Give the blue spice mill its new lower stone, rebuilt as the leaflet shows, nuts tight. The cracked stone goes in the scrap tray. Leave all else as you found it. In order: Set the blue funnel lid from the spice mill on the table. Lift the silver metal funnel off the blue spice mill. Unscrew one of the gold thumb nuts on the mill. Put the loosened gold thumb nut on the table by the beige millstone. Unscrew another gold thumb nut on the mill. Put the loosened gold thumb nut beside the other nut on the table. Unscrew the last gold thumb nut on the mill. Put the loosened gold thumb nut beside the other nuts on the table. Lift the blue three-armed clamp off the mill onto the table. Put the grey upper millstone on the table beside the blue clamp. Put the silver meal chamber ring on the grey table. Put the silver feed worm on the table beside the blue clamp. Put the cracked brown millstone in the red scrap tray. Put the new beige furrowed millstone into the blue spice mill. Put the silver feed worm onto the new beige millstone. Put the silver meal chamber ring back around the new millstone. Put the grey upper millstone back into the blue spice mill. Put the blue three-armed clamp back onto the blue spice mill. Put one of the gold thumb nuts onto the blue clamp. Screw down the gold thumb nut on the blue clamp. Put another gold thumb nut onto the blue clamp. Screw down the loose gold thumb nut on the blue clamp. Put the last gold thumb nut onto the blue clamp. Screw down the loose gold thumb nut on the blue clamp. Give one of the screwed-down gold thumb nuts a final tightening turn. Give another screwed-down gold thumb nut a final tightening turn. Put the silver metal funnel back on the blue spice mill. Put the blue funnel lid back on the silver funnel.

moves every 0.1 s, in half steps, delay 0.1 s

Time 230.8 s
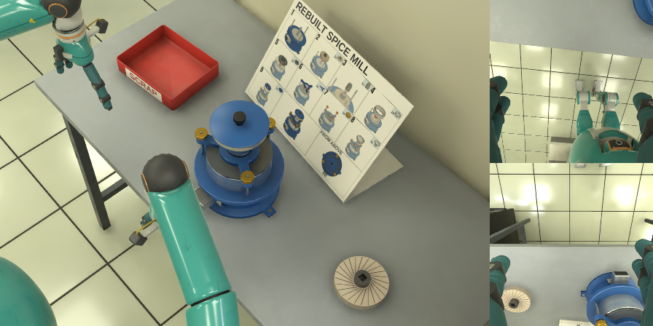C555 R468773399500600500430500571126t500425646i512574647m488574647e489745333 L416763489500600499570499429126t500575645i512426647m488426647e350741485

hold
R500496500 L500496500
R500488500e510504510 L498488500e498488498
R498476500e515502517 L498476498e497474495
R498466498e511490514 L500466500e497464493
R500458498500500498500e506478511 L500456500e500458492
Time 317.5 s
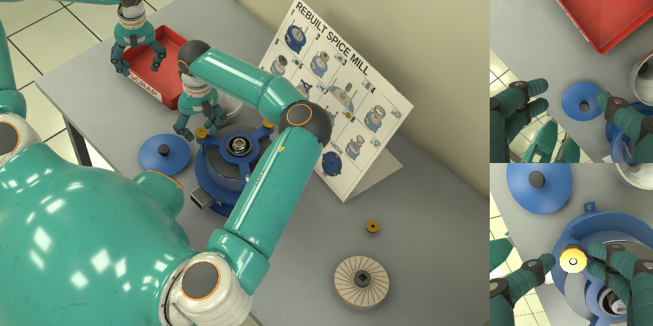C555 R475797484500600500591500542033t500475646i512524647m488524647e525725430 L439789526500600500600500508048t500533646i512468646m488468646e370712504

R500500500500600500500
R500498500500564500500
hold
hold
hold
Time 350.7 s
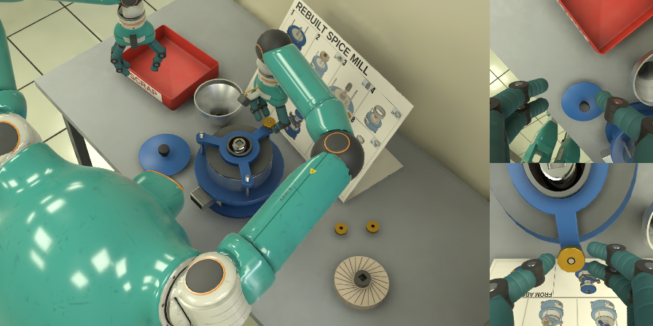C555 R514797492500600500440500580033t500474645i512524646m488524647e540735422 L439789526500600500600500508048t500533646i512468646m488468646e370712504

R498500502500608500500
R498502500500608500500e500492500
R500498500500608498500
R500498500500606500500
R498500500500606500500
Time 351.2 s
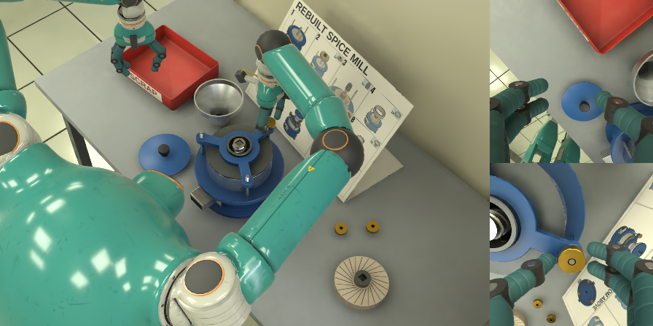C555 R514797492500600500548500588033t500474645i512524646m488524647e539733422 L439789526500600500600500508048t500533646i512468646m488468646e370712504

R500500502500606500500e498490502
R500500502500608500500
R500500500500610500500
R500500500500608500500e496488499
R500500500500606500500
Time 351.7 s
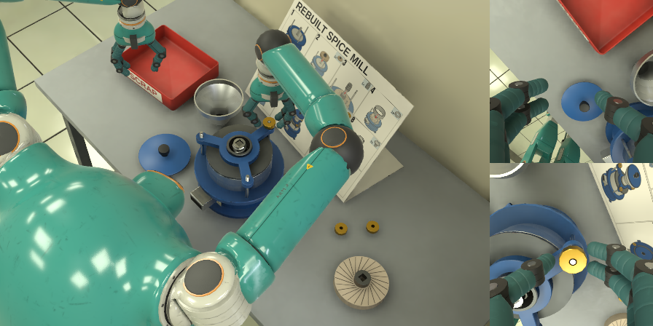C555 R513797492500600500600500504033t500474645i512524646m488524647e539731422 L439789526500600500600500508048t500533646i512468646m488468646e370712504

R500498502500600500500
R500502500498562500500
R502500500500522500500
hold
hold
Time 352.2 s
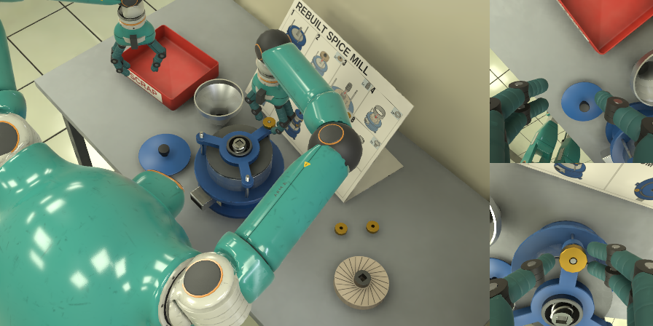C555 R513797493500600500580500440033t500474645i512524646m488524647e538730422 L439789526500600500600500508048t500533646i512468646m488468646e370712503

R498500500500494500500t500504500i500496500m500496500
R498500500500492500500t500505500m500495500
R500502500500492500500i500496500m500495500
R500500500500490500500t500505500i500495500m500495500
R500500500500490500500t500505500m500495500
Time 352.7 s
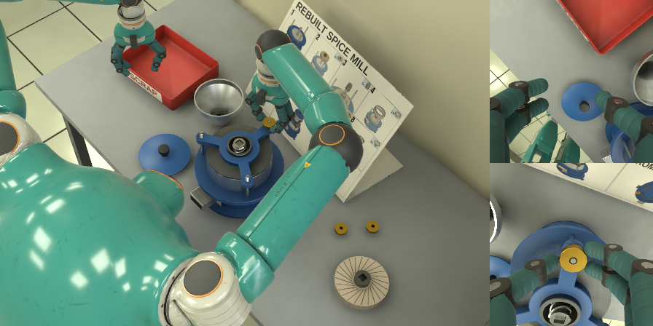C555 R513797492500600500582500443026t500478645i512521646m488521647e538730422 L439789526500600500600500508048t500533646i512468646m488468646e370712503

R500500500500484500500t500501500i500500501m500499500
R500500500500450500500t500505498i500497499m500496498
R500500500500412500500t500509496i500493497m500492497e500502502
R500500500500396500500t500511496i500491497m500491497
R500500500500392500500t500508497i500494498m500493498
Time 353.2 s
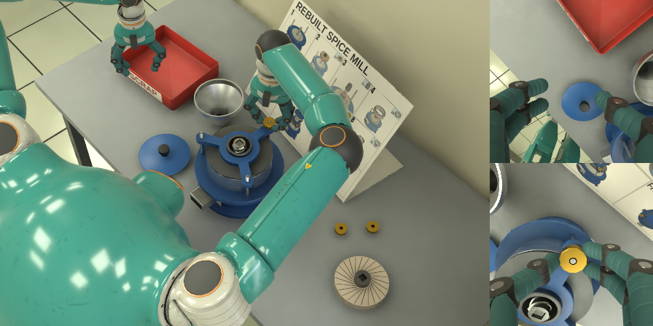C555 R513797492500600500598500481022t500480645i512519647m488519647e538731422 L439789526500600500600500508048t500533646i512468646m488468646e370712504

R500498500500392500500
R500498500500392500500t500509497i500494498e502502500
R500500500500390500500i500493498m500492498
R500498502500392500500t500511496i500492497m500491497
R502498502500390500500t500512496i500491497e500504498
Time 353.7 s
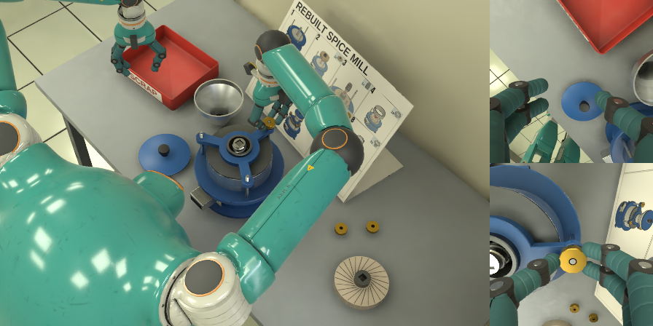C555 R514797492500600500567500574021t500480645i512519646m488518647e539733422 L439789526500600500600500508048t500533646i512468646m488468646e370712504

R500500502502392502500i500492497
R500498502500392502500t500512495
R500498502500392500500e500504500
R500498502500390500500
R500498502500392500500
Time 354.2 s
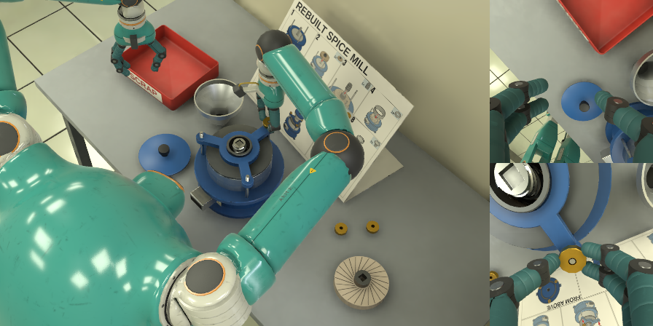C555 R514797492500600500470500595021t500480645i512518646m488518646e539735422 L439789526500600500600500508048t500533646i512468646m488468646e370712504

R500498502500390502500e500502500
R500498502500392502500
R500498502500392500500
R498498502502390500500e498502500
R498498502500392500500
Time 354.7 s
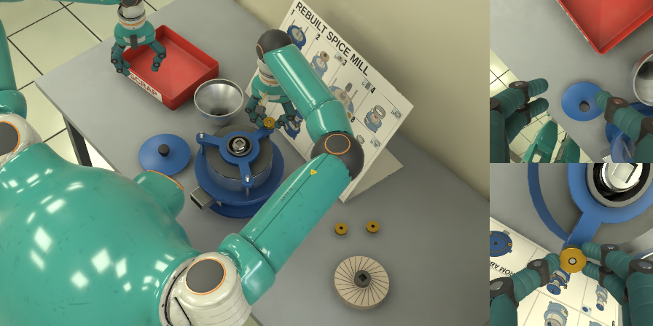C555 R514797492500600500403500523021t500480645i512518646m488518646e540736422 L439789526500600500600500508048t500533646i512468646m488468646e370712504

R498498502500390500500
R498500502500390500500
R498498502500392500500e500498502
R498498502500392500500
R498498502500392500500
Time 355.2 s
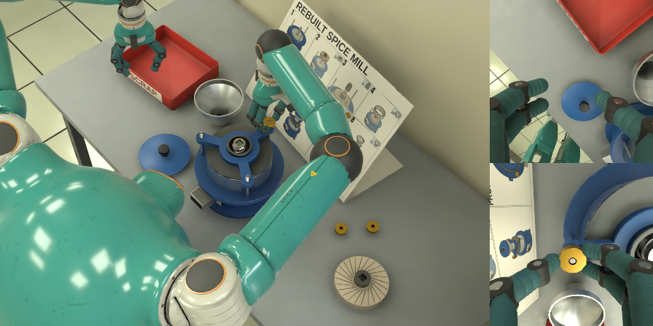C555 R514797493500600500431500428021t500480645i512519646m488518646e539737422 L439789526500600500600500508048t500533646i512468646m488468646e370712503

R498498500500390500500
R498498500500398500500e500498500
R500498500500438500500
R500498500500480500500
hold
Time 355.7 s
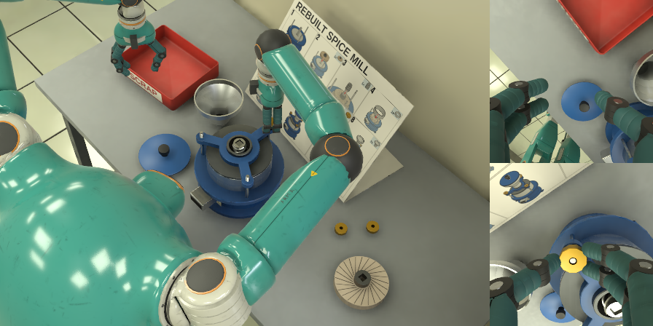C555 R514797493501600500513500401021t500481645i512519646m488518646e539738422 L439789526500600500600500508048t500533646i512468646m488468646e370712504

R500498500500500500500
hold
Rt500509497i500493498m500493498
R500498500500504500500t500503499i500498499m500498499
R500498500500510500500t500499500i500501500m500501500
R500500500500516500500t500498500i500502500m500502500
R500500500500528500500t500497500i500503500m500503500
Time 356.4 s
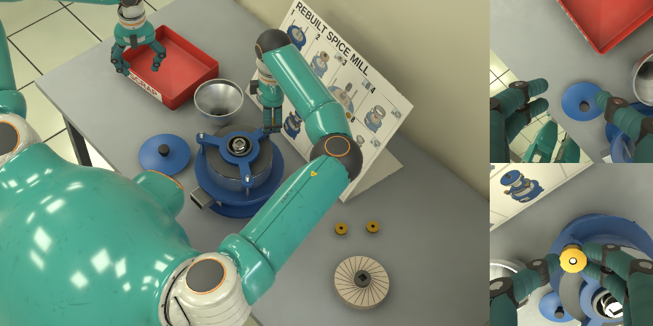C555 R514797493500600500510500401023t500480645i512520646m488519647e539738422 L439789526500600500600500508048t500533646i512468646m488468646e370712503

R500500500500562500500t500497500i500503500m500503500
R500500500500592500500i500503500e500496500
R500500500500604500500m500502500
R502500498500608500500t500499500m500502500
R502500498500608500500t500499500e500494498
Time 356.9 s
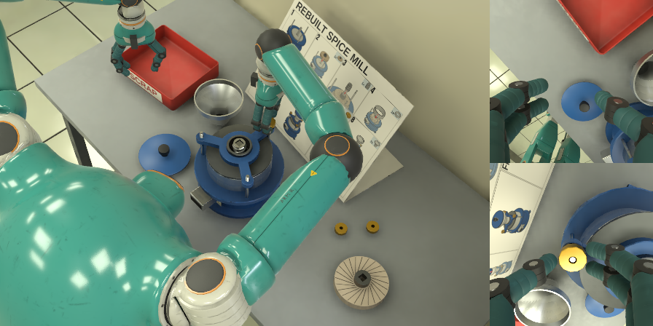C555 R514797493500600500447500415030t500476645i512523646m488523647e539737422 L439789526500600500600500508048t500533646i512468646m488468646e370712504

R500500500500610500500t500499500
R500498500500608500500t500499500
R500502498500606500500e502494500
R500500498500608500500
R500498498500608500500
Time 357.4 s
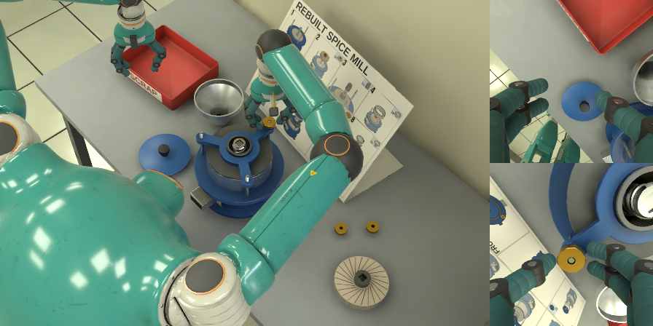C555 R514797492500600500400500501032t500475645i512524646m488524647e539736422 L439789526500600500600500508048t500533646i512468646m488468646e370712504

R500498500500608500500e498492500
R500500500500608500500
R498500500500608500500
R498502500500606500500
R500500500500608500500e500490500
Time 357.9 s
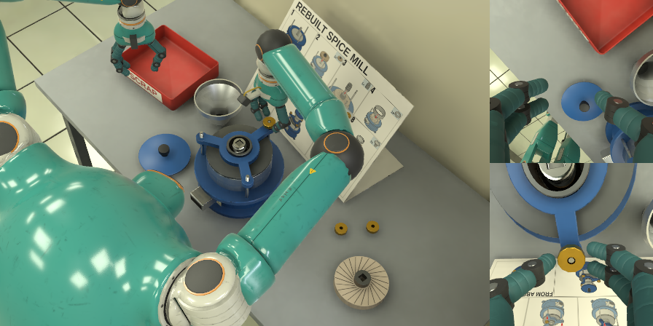C555 R514797492500600500450500586032t500475645i512524646m488524647e539735422 L439789526500600500600500508048t500533646i512468646m488468646e370712503

R500498500500608500500
R498498500500610500500
R498500500500610500500e498492500
R500500500500608500500
R500500502500606500500
